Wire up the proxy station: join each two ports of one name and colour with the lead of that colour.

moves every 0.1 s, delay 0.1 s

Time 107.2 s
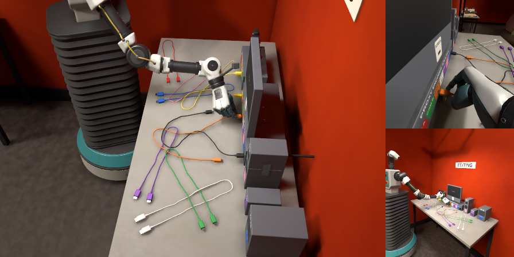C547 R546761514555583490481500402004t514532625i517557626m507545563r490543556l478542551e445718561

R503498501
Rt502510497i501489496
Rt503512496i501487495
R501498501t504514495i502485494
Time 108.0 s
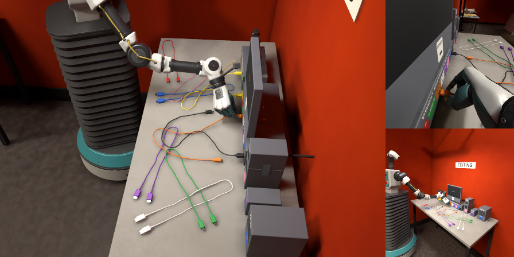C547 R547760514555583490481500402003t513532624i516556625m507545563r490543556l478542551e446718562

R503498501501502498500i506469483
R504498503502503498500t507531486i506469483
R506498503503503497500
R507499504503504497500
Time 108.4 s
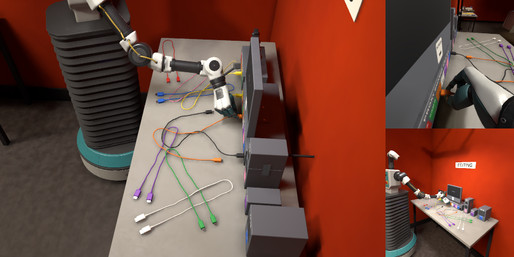C547 R547760514556582489478502402002t512534623i516556626m507545563r490543556l478542551e447717563

R508499504503504497500t509529487
R509498505503503497500
R508498504502502497500
R507499504501501498500
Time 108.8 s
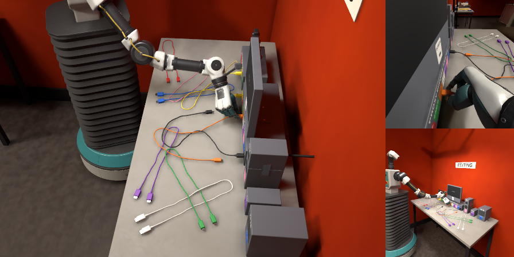C547 R549760514558581489473506404001t511535623i516557626m507545563r490543556l478542551e450716564

Rt511528488
hold
R506498503
hold
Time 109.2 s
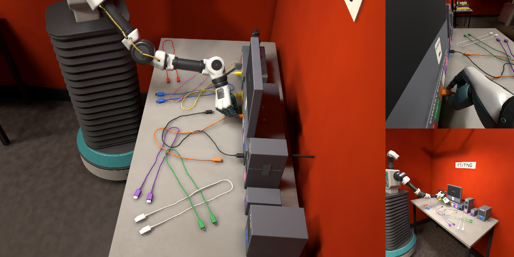C547 R549760514558581488472507404001t511535623i516557626m507545563r490543556l478542551e450716565

hold
R503498502t509522492i505475489
R501498502t503508498i501491497
R500498502t500499500i500501500
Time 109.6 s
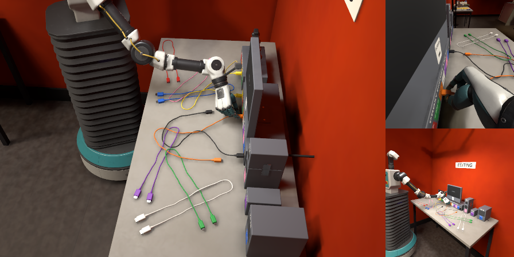C547 R549760514558580489472507404002t511534623i516558626m507545563r490543556l478542551e450716564

Rt500497500i500503500
R499497502t500495500i500504500
R495495501t502491501i499508499m500500502r500498504l500498504
R486490500500501500500t503495501i499508499m500499507r500499504l500499503
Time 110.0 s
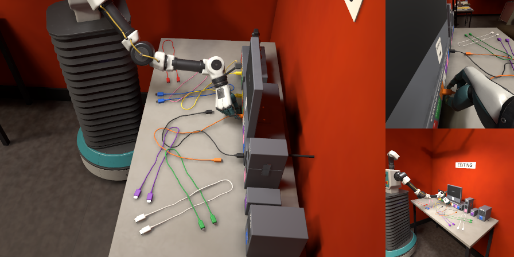C547 R549760515559580489473507404008t511530623i516563626m507545563r490543556l478542551e449717564

R476485498500502500500t503497501i499505499m500499505r500498507l501498505
R466483492500506500500t502500500i500501500l500500503
R459484482499510501500i500498500m500500502r500499505l500500503
R457488472499515501500t501500500r500500502l500500502
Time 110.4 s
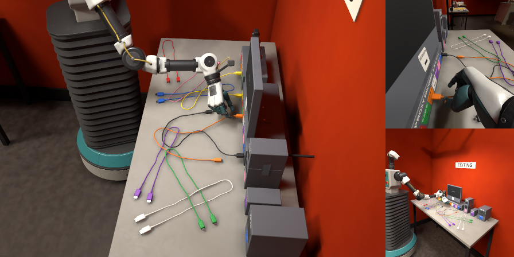C547 R539755513558580486467507406015t514526624i515569625m507543569r490540563l478540556e440718557

R458491465499519502500m500500502r500500502
R459494461499521502500m500500502l501500501
R460497460499522503500m500500502l501500501
R460500460499523503500m500500502
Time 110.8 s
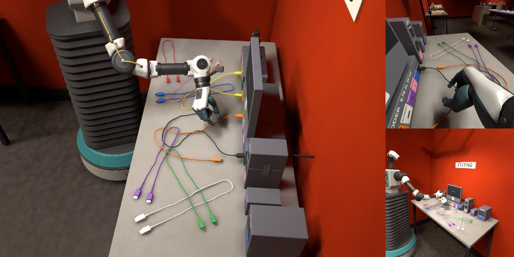C547 R521753498551581470444505417014t515526624i515568625m507543571r490540566l479540558e432715545

R461501461499522503500m499500502l500499501
R463502463499519502500m499500502
R466503466499516502500
R469503469500512502500m500501501
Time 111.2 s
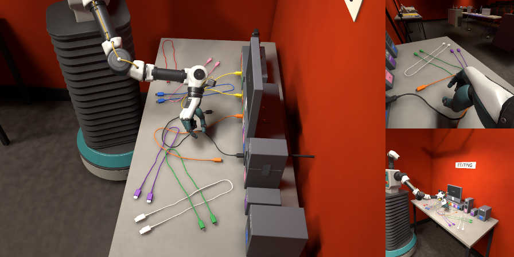C547 R506754481537582457423502437014t515526624i515568625m506543573r490540566l479539559e430709538

R475502475500508501500
R485500486500505500500
R494499496
hold
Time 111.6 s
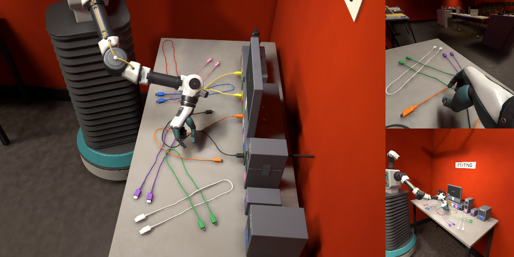C547 R497756472532583453416501445014t515526624i515568625m506544574r490540566l478539559e427705534

hold
hold
hold
R499499501
hold
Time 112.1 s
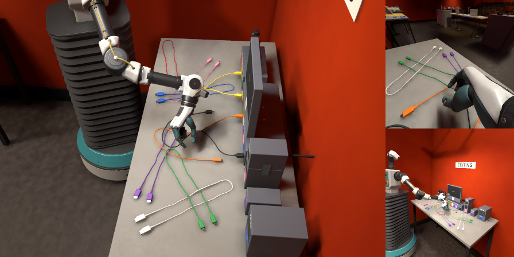C547 R497756472531583453416501445014t515526624i515568625m506544574r490540566l478539559e428705534

hold
R500498501
hold
hold
B500499500
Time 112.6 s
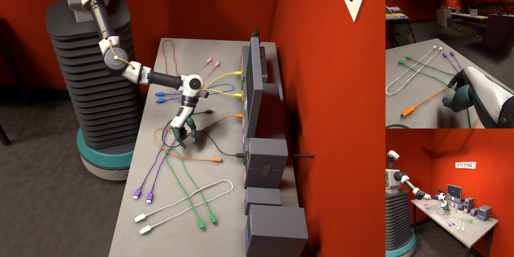C547 R497756472531583453416501445014t515526624i515568625m506544574r490540566l478539559e428706534

B499495500
B498489500
B497482500
B497477500
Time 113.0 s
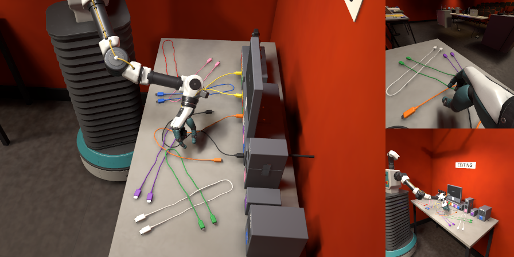C547 R498755471531582453416501445014t515526624i515568625m506544574r490540566l478539559e428706532

B496472500
B495468500
B495463501
B495461501
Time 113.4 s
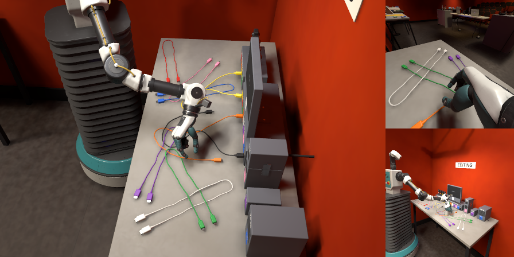C547 R499756458531583453416501445014t515526624i515568625m506544574r490540566l478539559e430706520

B494459500
B493457500
B493456500
B493457500
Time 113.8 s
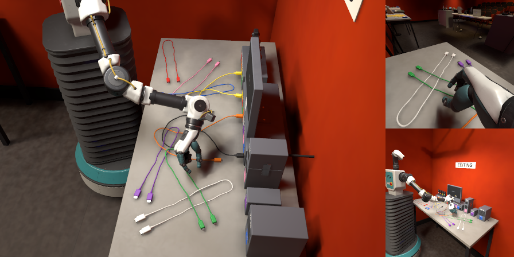C547 R502756441531583453416501445014t515526624i515568625m506544574r490540566l478539559e432706502

B494458501
B494460501
B495462500
B495465500
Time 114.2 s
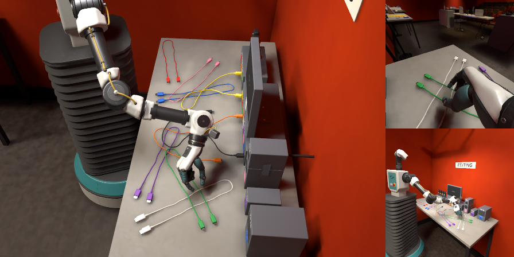C547 R505756422532583453416501445014t515526624i515568625m506544574r490540566l478539559e435706484

B495469500
B496473500
B497479500
B498485500
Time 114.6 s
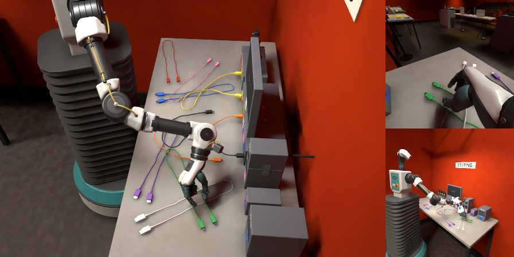C547 R506756408532583453416501445014t515526624i515568625m506544574r490540566l478539559e437706470

B499491500
B499496500
hold
hold
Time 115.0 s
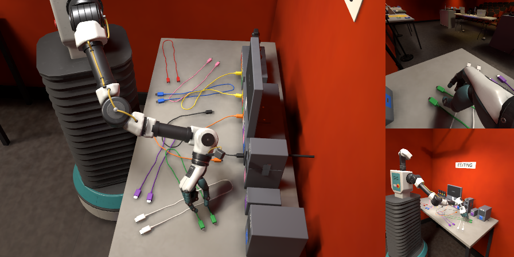C547 R507756404532583453416501445014t515526624i515568625m506544574r490540566l478539559e437705465

hold
hold
R498506493i500499500
R497512486500501501500t501505499i501494499m500500499r500500499
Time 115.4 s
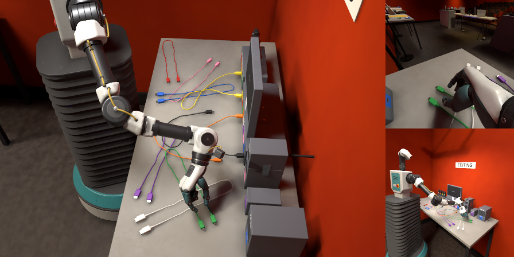C547 R507756404532583453416501445014t515526624i515568625m506544574r490540566l478539559e437706466

R497518483500502501500t501500500i500499500m500500501r500501500
R497519485t501506499i501494499m500500499r500500499
R498516491t500499500i500502500m500500501r500500501
R499511496
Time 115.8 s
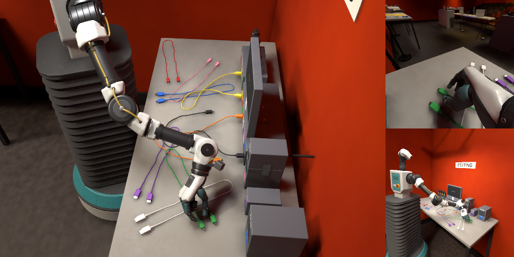C547 R506763397530583453415500447010t515529624i516564625m506544574r490540566l478539559e443708470

R500505500t499497501i499503501
hold
hold
R498498501
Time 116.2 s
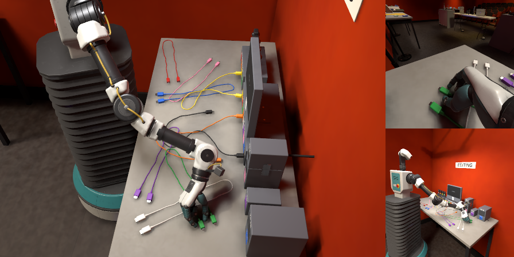C547 R506767396530583453415500447012t515528624i515566626m506544575r490540566l478539559e446709473

hold
R499499501t500506500i501494500
R500500500
R501500500i500493500
Rt499505500i500494500
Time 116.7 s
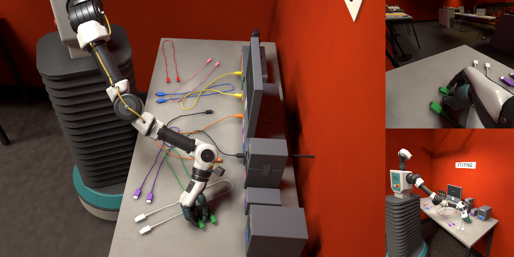C547 R507767396530583453415500447006t516532625i516561626m506544575r490540566l478539559e446709474

Rt499501499i500497499
Rt500508498i501492497m500500498r500500498l500500499
Rt501514495i503486494m500500497r500500497l501500497
Rt501518494i503483494m500500497r500500497
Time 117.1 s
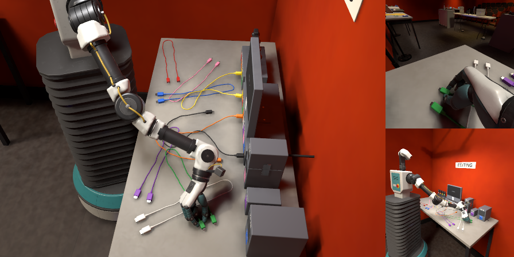C547 R507767396530583453415500447003t516533624i516559625m506544574r490540565l478539559e447709474

R498495501m500500497r500500497l501501497
R498487502i502484494m500500497r500500497
R502478509500499500500t501514496i502486495m500500497r500500497l500500498
R507473521500496500500t501509498i501491497m500500497r500500497l500500498
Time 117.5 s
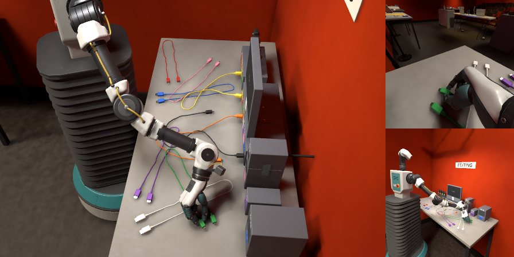C547 R507764396530583453415500447002t515534624i516558626m506544570r490540561l479540555e446709473

R511475535500493500500t502507498i501493497m500500497l500500498
R514478545500490500500t502509497i501491497m500500497r500501497l500501498
R517484551500487500500t502511496i502489496m500500497l500501498
R519488553500485500500t502513496i502487496m500500497
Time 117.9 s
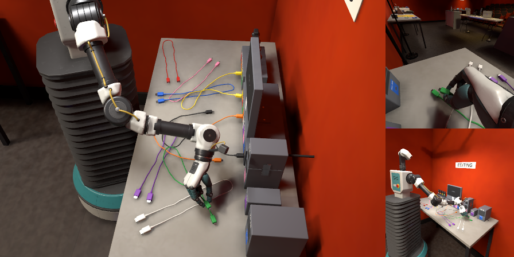C547 R512755410535583456422500438003t515533624i516559625m506544566r490541558l479540553e438708468

R519492554500484500500t502514496i503485495r499501499l500501499
R518495552500485500500t502516495i503484494m500501498
R518498551500486500500t502514496i502486495r500501499
R518500548500487500500t502512496i501488495r500501499
